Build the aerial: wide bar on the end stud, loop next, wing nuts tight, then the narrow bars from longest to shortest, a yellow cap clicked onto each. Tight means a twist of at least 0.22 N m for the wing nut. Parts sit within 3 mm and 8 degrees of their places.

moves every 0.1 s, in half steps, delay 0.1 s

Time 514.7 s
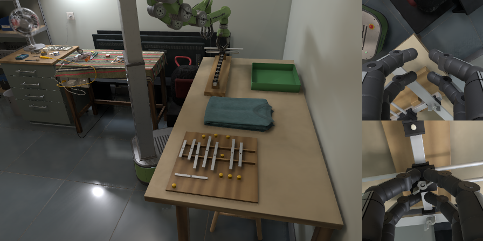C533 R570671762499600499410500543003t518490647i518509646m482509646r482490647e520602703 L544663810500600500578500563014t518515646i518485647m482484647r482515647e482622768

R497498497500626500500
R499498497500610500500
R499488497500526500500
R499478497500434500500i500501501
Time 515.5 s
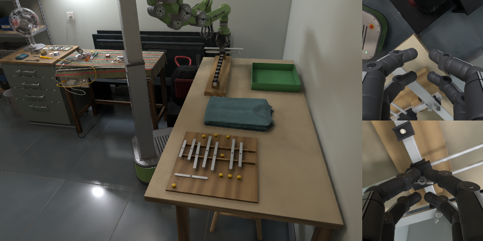C533 R570667762500600499410500544004t518490647i518510647m482509646r482490647e519602703 L544663810500600500578500563014t518515646i518485647m482484647r482515647e482622768

R497498497500374500500
R497498497500374500500
R497500497500374500500
R499498497500374500500
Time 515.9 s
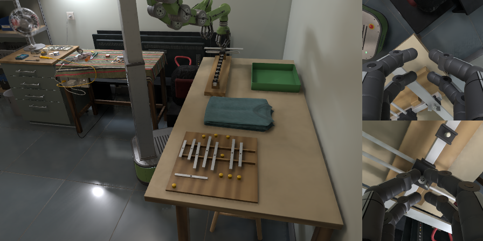C533 R570667762500600499410500457003t518490647i518509646m482509646r482490647e519600703 L544663810500600500578500563014t518515646i518485647m482484647r482515647e482622768

R498498495500374500500
R497498497500374500500
R497498497502374501500
R499500497502374501500e503482499 Le504502502
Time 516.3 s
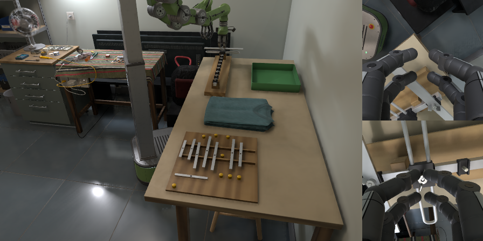C533 R570667762501600499478500403003t518490647i518509646m482509646r482490647e519599703 L544663810500600500578500563014t518515646i518485647m482484647r482515647e482622768

R500506496500374500500
R499512497501390498500
R499516497502474501500
R497520497500566500500
